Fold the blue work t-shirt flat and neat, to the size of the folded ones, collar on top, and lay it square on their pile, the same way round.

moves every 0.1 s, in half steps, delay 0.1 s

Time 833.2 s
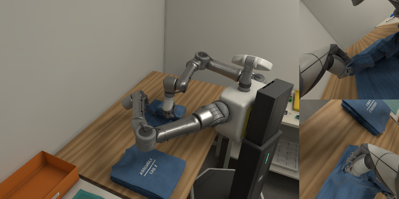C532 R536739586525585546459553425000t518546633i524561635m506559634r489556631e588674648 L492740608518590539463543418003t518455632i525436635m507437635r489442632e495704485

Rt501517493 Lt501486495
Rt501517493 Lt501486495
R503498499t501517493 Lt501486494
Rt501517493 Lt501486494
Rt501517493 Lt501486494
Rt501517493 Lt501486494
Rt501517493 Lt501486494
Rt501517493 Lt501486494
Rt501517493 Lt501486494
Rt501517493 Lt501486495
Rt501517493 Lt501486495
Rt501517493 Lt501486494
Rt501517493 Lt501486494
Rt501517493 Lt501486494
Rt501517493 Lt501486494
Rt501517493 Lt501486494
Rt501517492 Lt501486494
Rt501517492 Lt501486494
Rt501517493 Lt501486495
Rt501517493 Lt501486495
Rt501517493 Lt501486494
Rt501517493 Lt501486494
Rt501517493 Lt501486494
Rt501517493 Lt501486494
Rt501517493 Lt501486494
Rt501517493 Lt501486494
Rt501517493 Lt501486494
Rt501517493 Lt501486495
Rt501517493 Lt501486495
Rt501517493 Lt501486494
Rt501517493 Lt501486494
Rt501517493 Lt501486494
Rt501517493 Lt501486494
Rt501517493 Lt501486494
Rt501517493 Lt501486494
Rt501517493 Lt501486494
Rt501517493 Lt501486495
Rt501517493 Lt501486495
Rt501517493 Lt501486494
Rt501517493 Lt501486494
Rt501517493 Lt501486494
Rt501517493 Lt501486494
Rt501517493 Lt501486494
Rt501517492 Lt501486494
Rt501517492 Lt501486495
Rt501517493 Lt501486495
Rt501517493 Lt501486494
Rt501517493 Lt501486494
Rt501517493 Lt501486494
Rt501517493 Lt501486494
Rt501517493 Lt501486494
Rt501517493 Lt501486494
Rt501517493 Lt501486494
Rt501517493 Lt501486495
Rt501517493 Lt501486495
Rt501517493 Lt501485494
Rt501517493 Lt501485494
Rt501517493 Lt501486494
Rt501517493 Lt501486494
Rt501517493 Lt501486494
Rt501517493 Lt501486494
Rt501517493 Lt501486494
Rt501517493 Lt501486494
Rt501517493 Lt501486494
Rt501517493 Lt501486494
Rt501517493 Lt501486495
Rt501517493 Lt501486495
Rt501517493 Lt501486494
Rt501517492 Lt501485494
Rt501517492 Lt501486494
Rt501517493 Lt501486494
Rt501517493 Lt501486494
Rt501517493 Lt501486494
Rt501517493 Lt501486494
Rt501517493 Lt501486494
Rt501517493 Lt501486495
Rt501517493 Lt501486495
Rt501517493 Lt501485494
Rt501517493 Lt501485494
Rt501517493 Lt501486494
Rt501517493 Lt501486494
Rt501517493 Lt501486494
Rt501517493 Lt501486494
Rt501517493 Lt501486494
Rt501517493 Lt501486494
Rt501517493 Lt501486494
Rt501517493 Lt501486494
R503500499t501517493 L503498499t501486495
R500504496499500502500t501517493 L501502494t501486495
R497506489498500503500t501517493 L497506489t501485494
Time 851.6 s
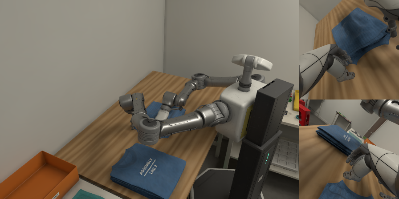C532 R516753550489597479453476415031t515527635i525574636m506575635r489575631e589714650 L475752570491598481460479411031t515473634i525426635m507425635r489425631e499687479

R501476498504500497500 L502476497506500497500
R504476500504500497500 L503476499505500498500
R505474503505502498500 L503476502505500498500
R508476507505502498500 L503474502506500497500
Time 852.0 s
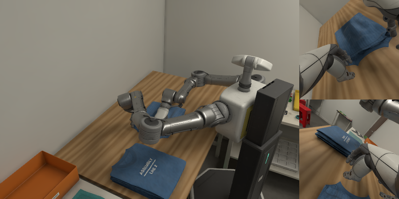C532 R516748550491598482453480414031t515527635i525574636m506575635r489575631e587709649 L475748570493599486459484410031t515473634i525426635m507425635r489425631e501685477

R509474508506502497500 L503474502506500497500
R512474511506504497500 L504474505505500498500
R515474515506504497500 L506474506505500498500
R515474518505506496500 L507472508506500497500
